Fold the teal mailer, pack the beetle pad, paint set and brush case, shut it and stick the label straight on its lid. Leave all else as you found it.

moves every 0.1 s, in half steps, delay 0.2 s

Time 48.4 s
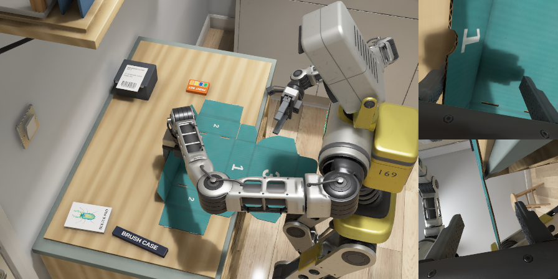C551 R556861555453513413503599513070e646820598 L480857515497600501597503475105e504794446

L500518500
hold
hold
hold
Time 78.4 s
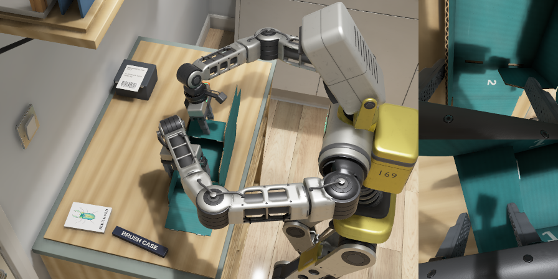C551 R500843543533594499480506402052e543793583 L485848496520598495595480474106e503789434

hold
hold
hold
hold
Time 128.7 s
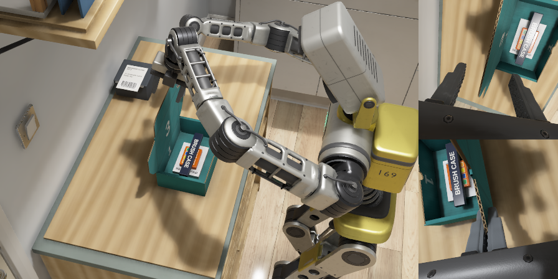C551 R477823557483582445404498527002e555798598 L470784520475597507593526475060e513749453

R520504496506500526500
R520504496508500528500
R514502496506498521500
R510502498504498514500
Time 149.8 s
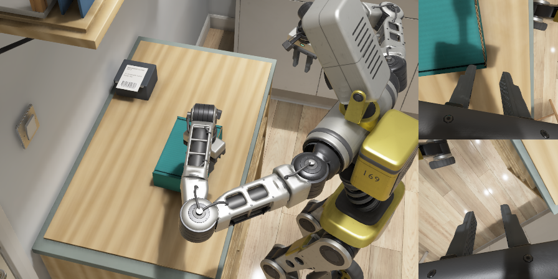C551 R582827595500600500425500566034e650792611 L497827498500600500575500434034e489781426

B500500431
B500500438
R498500499 B500500447
B500500456
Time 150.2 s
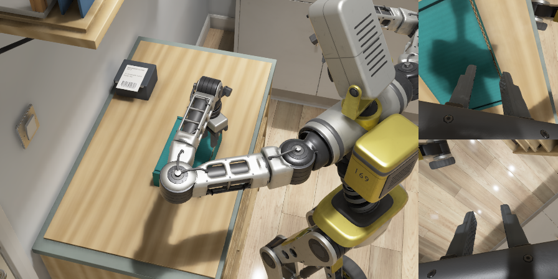C551 R604827597500600500440500580034e674792599 L501827520500600500560500420034e479781452

B500500467
R499500502 L498500499 B500500478
R497500500500498500500 B500500490
hold
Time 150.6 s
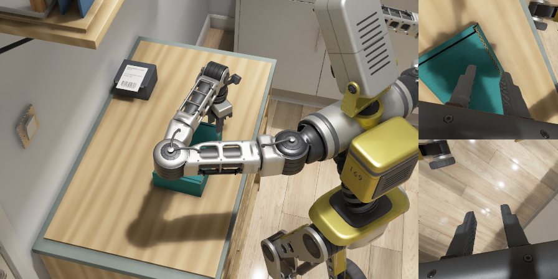C551 R616827596500600500449500586034e685792591 L505827531500600500551500414034e475781465

hold
hold
hold
L481506513500518513496
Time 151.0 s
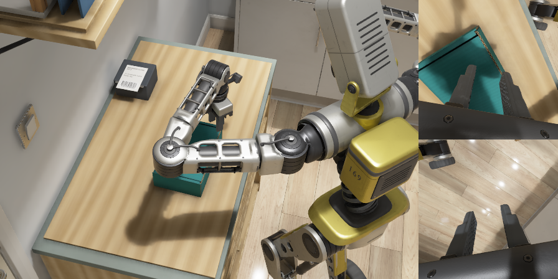C551 R616827596500600500449500586034e685792591 L504827531500600500551500414034e475781465

L460512528499540526500
L444518544496558536500
L433520550492568543500
L427518553485574548500
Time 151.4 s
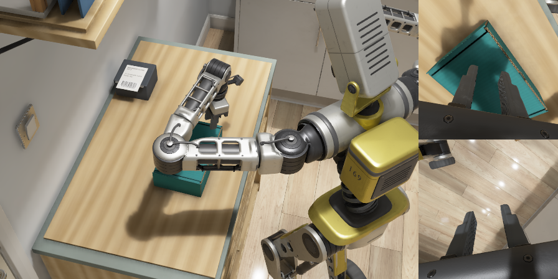C551 R616827596500600500449500586034e685792591 L497829536484599502527506404030e475782471

L426514552478572550500e502498549
L427512551471570552500e505490552
L430510550465566552500
L431508552460562553500
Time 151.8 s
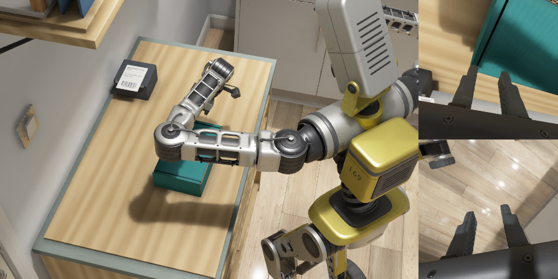C551 R616827596500600500449500586034e685792591 L482833548452587505474491404030e476782481

L433506550456560554500
L433504550453556554500
L433502553450552555500
L435500557446546556500
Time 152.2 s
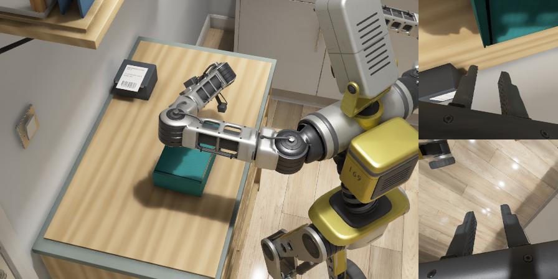C551 R616827596500600500449500586034e685792591 L468835559424564508449448431030e478781492

L436498559445542558500
L435496563443538559500
L437494564445534561500e525516556
L446492556456526551500e522522545
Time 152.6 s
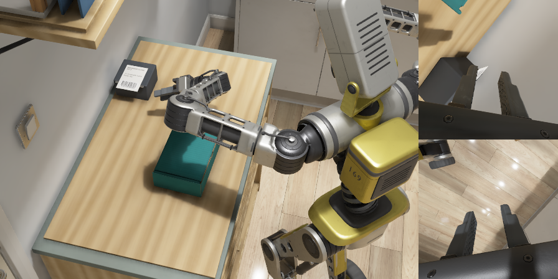C551 R616827596500600500449500586034e685792591 L454834571406531515466409475030e483781505

Re500500500 L461494543469518539500e516526530
L479496524485510521500e508520515
L493500508496504507500
hold
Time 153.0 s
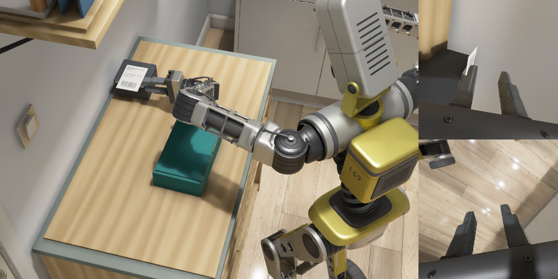C551 R616827596500600500449500586034e685792591 L446833581403507524493400502030e487786511

L501502498500500500500
L500502500500500500495
L493514502
L485526503
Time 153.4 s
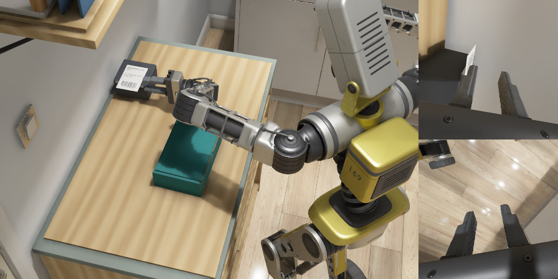C551 R616827596500600500449500586034e685792591 L446833581403506524494400501025e487786511

L474534506500500500497e505534504
L464534508e504540501
L455526509e504530498
L450512512
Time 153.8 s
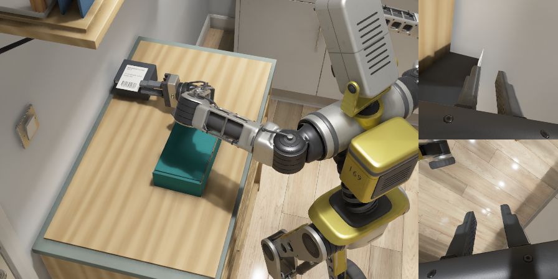C551 R616827596500600500449500586034e685792591 L440840582403507524494400501022e488792512

L457504510
L469504508
L483502504
hold
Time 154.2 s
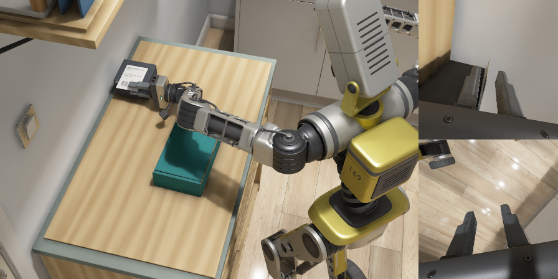C551 R616827596500600500449500586034e685792591 L431842585403506524494400502022e489796513

hold
L501498498500500500495
hold
L500500500500500500495
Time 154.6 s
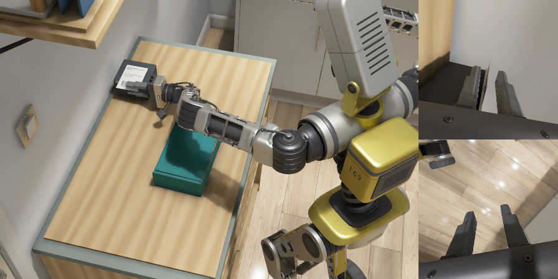C551 R616827596500600500449500586034e685792591 L431842585403507524494400501016e489796513

hold
L500500500500500500497
L500500500
L500500500500500500497
